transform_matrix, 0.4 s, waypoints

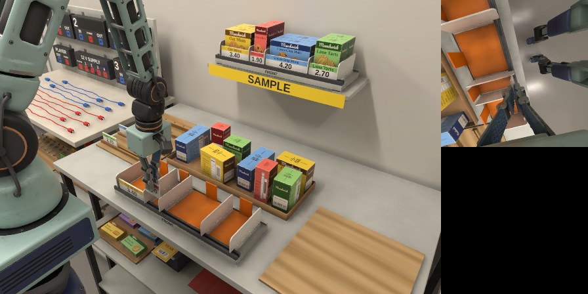R 333 21 118, -1 10 -99, -100 -2 1, 3. Base. Camera -111 -559 665, 67 52 -52, 61 -79 -1
matrix: 0.017 -1.000 -0.009 0.333 -0.995 -0.018 0.102 0.021 -0.102 0.007 -0.995 0.118; gripper: 0.003
base: 0.000 0.000 0.000

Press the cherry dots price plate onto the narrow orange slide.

matrix: 0.017 -1.000 -0.007 0.333 -1.000 -0.017 -0.006 0.027 0.006 0.007 -1.000 0.110; gripper: 0.000
